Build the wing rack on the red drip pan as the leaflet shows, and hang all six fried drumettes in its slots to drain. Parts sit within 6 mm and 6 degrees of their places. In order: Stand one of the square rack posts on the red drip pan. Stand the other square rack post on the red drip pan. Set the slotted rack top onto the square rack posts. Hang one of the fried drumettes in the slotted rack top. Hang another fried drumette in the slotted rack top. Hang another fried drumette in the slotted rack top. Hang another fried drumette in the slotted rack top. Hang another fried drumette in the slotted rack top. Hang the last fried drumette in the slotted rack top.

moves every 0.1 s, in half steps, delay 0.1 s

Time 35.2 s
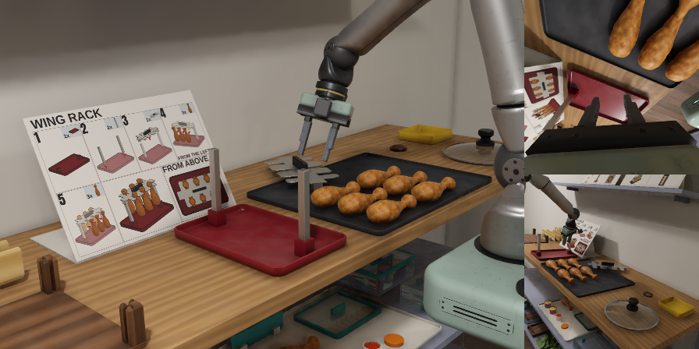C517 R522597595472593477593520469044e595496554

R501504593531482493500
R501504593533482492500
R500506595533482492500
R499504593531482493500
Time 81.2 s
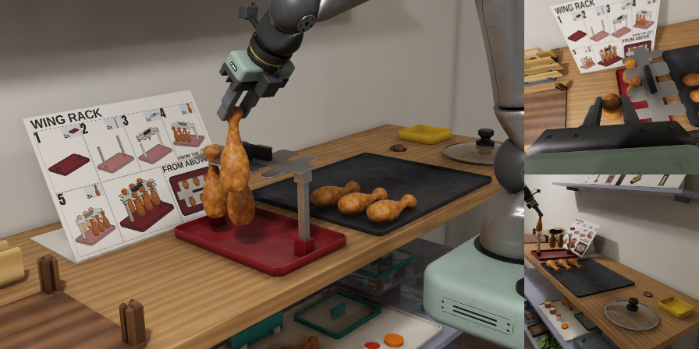C517 R483562528454577544574505567033e593495533

R503580503513492499500
R508566506
R510554508501498499500
R507540507
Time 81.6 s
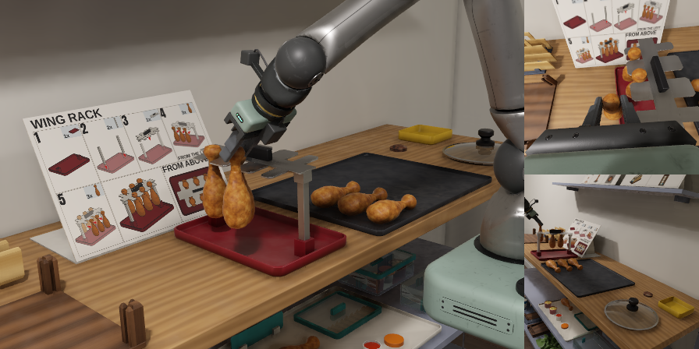C517 R484580529451573548570500572033e586496533

R505526506
R504514504
hold
hold
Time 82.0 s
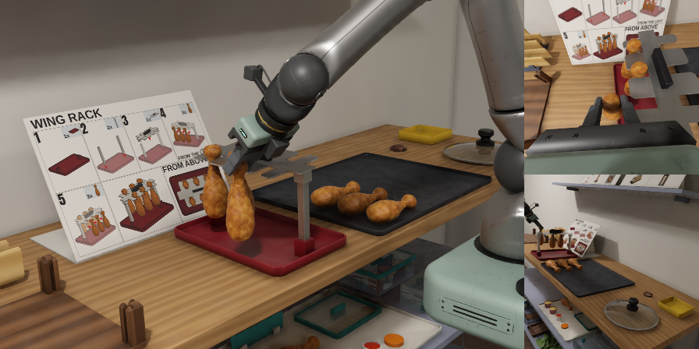C517 R484584530451573548570500572033e585497533

hold
R512502510
R524502524
R534500531
R537502534
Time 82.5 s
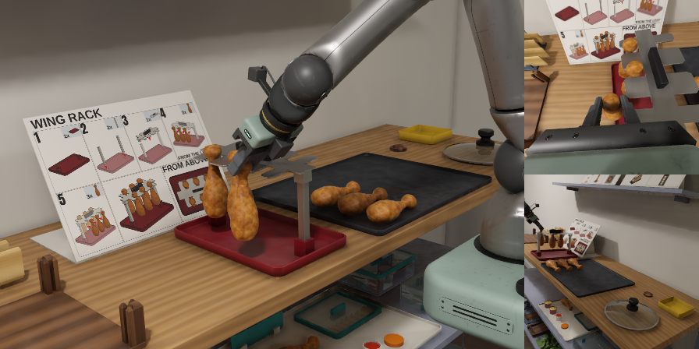C517 R488585533451573547570500572033e590495534

R532500533
R527500527
R522504521
R515506516
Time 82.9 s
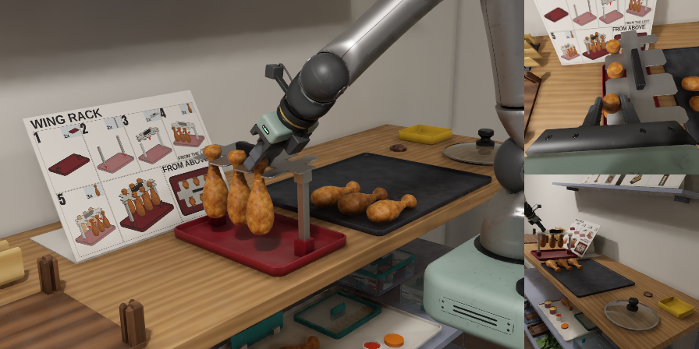C517 R494585539451573547570500572033e596494534

R507506507
hold
hold
R501502499500500500510
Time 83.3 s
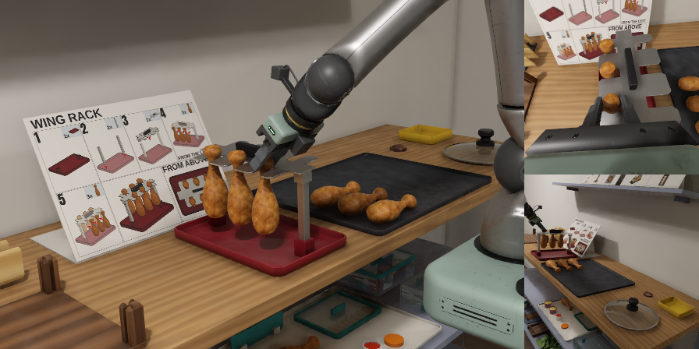C517 R496586541451573548570500572033e597493534

R499502499
hold
R500498497
R506478492497502500500
R513456488496504501500
R524450500490508501500
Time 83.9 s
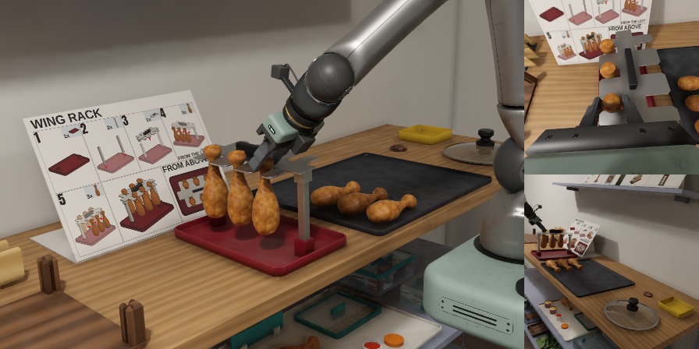C517 R496584541452574548570500571043e599493534

R529462517482512501500
R534482537475516499500
R539504554472518499500
R538512560470520500500
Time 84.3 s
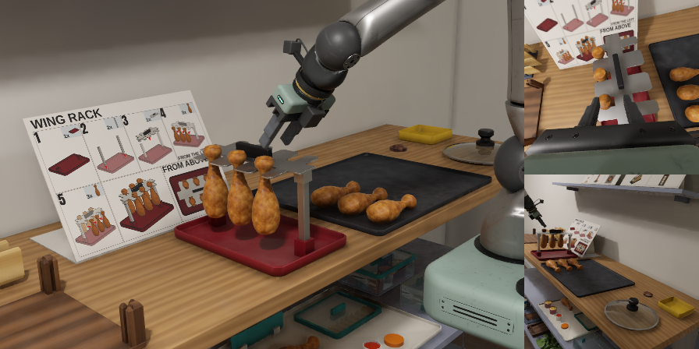C517 R503576544456579542576509564043e610492533

R538512560470520500500
R538514560470520500500
R538514560470520500500
R538516560470520500500
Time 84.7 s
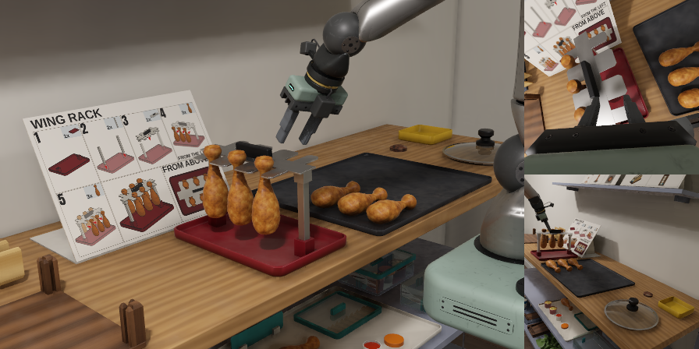C517 R511579557461587529585522548043e617492533

R537518558469522499500
R537520558469522499500
R536522557470520500500
R537524556470520500500
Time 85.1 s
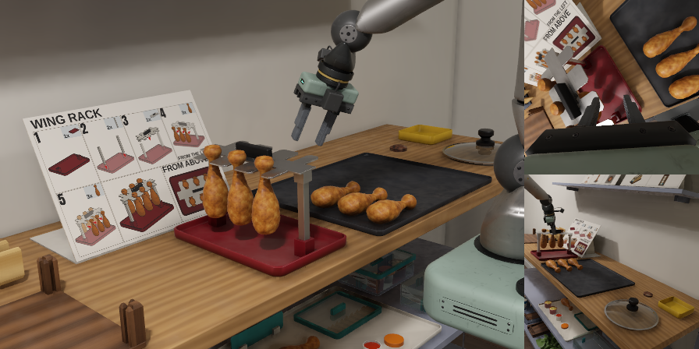C517 R519583571465593513591530527043e617492534

R534526555470520500500
R534526555470520500500
R536526557470520500500
R536524557470520500500
